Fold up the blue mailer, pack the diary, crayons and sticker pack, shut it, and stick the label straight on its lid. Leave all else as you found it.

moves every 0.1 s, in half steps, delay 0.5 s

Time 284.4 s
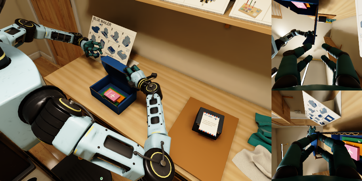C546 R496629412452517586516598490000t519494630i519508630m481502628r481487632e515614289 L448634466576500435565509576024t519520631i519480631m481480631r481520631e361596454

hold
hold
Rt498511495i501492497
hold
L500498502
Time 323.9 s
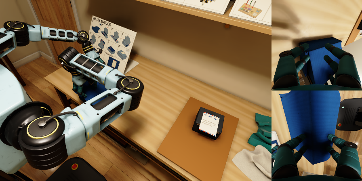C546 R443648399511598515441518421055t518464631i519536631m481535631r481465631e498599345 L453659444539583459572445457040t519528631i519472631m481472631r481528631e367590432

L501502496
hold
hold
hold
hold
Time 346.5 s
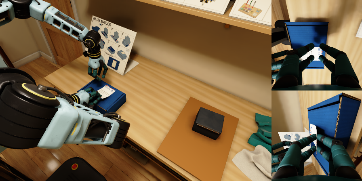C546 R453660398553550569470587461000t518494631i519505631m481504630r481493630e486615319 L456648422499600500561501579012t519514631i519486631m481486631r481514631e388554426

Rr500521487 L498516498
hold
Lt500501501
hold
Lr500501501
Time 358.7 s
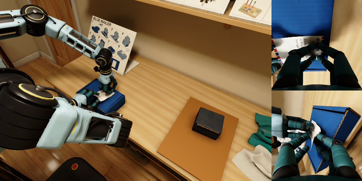C546 R451660393550550571493584446020t518472631i519508632m481504630r481470631e489613319 L467663412500600501563500578002t519510630i519491631m481491630r481509630e403568416

R503498504469500522500 Lm500497502
R503498504462500527500 Lt500502501i500496501r500505502
R502500502459500530500 Lt500502502
R502500502459500530500 Lm500496502
R500500500462498527500 Lr500506503
R498498498468498524500 Lt500503501i500501500r500505502
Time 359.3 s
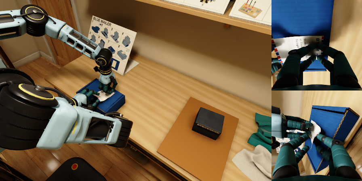C546 R451660393550552570492583444020t518472631i519508632m481504630r481470631e489613319 L467663412500600501563499578002t519509631i519491631m481491630r481509630e403568416

R495498497475500519500 Li500502500
R493500493482500513500
R492500491487500508500 Lr500506502
R492500487 Lm500496501
R494500491t500499500 Lt499503501i500502499
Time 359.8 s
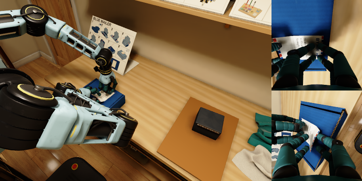C546 R451661393536579550477559423019t518472631i519507632m481504630r481470631e492610320 L468663412500600501563499578005t519509631i519488631m481491631r481509631e403568416

hold
Rt500498500 Lm500496501
R500500498
Lt500504501i500500501
Lt500504502
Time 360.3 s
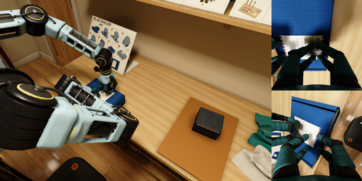C546 R450661391528588539472546416019t518472631i519507632m481504630r481470631e493610320 L467663412500600501563499578004t519510631i519489631m481491631r481510631e402568416

hold
Li500499500r500506503
hold
R502500502 Lm500498501
hold
hold
Lm500499501
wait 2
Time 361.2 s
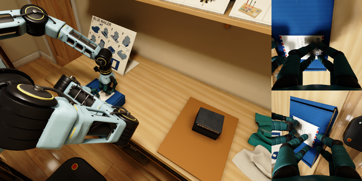C546 R449661390527588539472546415021t518470631i519507632m481504630r481470631e492610320 L467663412500600501563499578004t519510631i519490631m481488631r481510631e403568416

R499490492504500499500t500496500i500526499m500529501r500496500 L498498498m500500501
R499480482508502497500t500485500i500538499m500540501r500485500 L498486498
R511466459515506495500 L497484494m500500499r500505502
R528460440523510494500 L492488487t500500499m500501499r500501500
R548462430527508493500 L483492475t500498499m500501499r500497498
R545474445521506494500 L484496477t500497499r500496498
R529486468i500501500 L487498484
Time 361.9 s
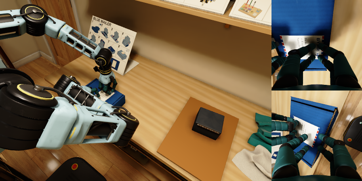C546 R449660390527588539472547416035t518468631i519519633m481517632r481468631e493610320 L467662412500600501563500578005t519511632i519490631m481489632r481511632e402568416

R512496488 Lr500498499
hold
R500500500500500500500
R498500498
hold
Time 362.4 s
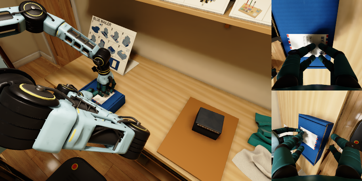C546 R456653379533580551471559425073t518456631i519544631m481544632r481456631e500608309 L466660409500600501563500578005t519511632i519490631m481489631r481512632e401565417

hold
R507496493502500500500 L495500493
R520494484506498499500 L490500488500498498500
R545490469512496498500 L484498477
R567488457516492497500 L480500469
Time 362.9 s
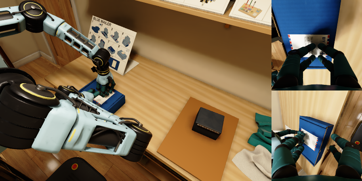C546 R457653379533579551470560426073t518456631i519545631m481544632r481456631e502607307 L465661408500600500563500578004t519510631i519490631m481489631r481511631e401565418

R584488450518490497500 L483512475
R584488450518488497500 L489524486
R561490465 L495522493
hold
R509498494504498497500 L496496499
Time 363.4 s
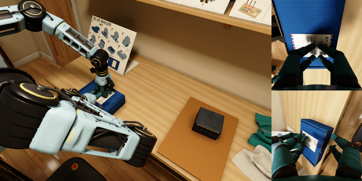C546 R462652376532577555472563428073t518455631i519545631m481544632r481456631e504605303 L463661406500600500562500578004t519510631i519490631m481489631r481511631e401564418

L494484501
L484482511
R498498498500500500500 L471486519
R496498499 L473506517
L482522511
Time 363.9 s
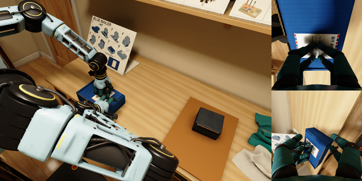C546 R475650368530571564477570433073t518455631i519545631m481544632r481456631e513592284 L462663404500600501562499578004t519510631i519490631m481489631r481510631e401564418

L491522506
L496510501
L496494499t500501500
L493484493
L474480470t500501500
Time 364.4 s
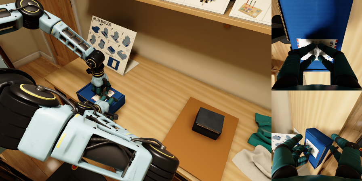C546 R475650368530571564477571433073t518455631i519545631m481544632r481456631e513592283 L459662406501600500562499578004t519510631i519490631m481489631r481510631e398562420

L455488445
L458508449
L474524468
L488524488
L495512497
